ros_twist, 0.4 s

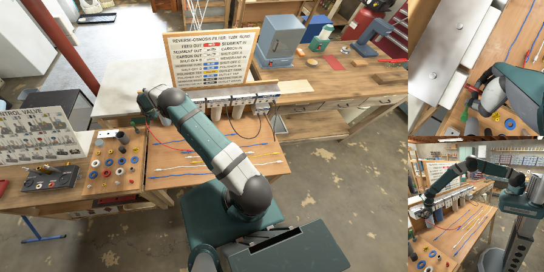R 719 307 198, 46 64 -62, -14 -64 -76, 1, tips 17 34 106, 19 56 108, 6 45 63. Base. Head -18 58. Camera 5 152 980, 50 -16 -85, -31 -95 0

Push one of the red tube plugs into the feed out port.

twist: {linear: {x: 0.002, y: -0.002, z: 0.000}, angular: {x: 0.01, y: 0.00, z: -0.02}}
gripper: {position: 0.000}
thumb: {thumb_x: 0.000, thumb_y: 0.000, thumb_z: 0.000}
index: {index_x: 0.000, index_y: 0.000, index_z: 0.000}
middle: {middle_x: 0.000, middle_y: 0.000, middle_z: 0.000}
cmd_vel: {linear: {x: 0.000, y: 0.000}, angular: {z: 0.000}}
head: {pan: 0.00, tilt: 0.00}
